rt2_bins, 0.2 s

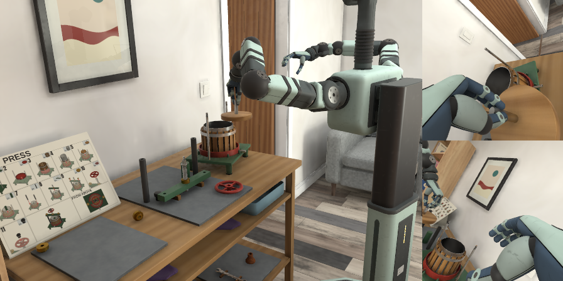R 483 -96 411, -3 67 -74, 51 65 57, 60, tips 12 3 105, 17 75 105, 4 75 106, -10 76 102. L 399 324 326, 0 0 -100, -93 37 0, 4, tips 13 -29 104, 19 -43 105, 5 -50 105, -8 -36 46. Base. Camera -749 1317 643, 77 -57 -30, -61 -79 -5

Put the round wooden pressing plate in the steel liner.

0 129 129 128 128 128 128 66 128 128 128 128 128 128 128 128 128 128 128 128 129 129 128 128 128 128 255 128 128 128 128 128 128 128 128 128 128 128 128 128 128 128
